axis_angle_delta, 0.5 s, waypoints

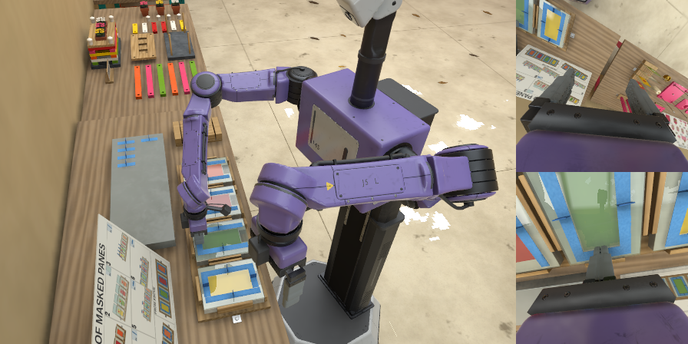R 501 -108 18, 0 0 -100, 28 96 0, 0. L 521 334 423, 0 0 -100, 0 100 0, 94. Base. Camera 765 673 1054, -38 -63 -68, -87 49 2

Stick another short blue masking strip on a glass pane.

right position: 0.0 0.0 -0.3; rotation: 0.19 0.98 0.00 0.1; gripper: 2.5
left position: 0.0 0.0 0.0
base: 0.0 0.0 0.0
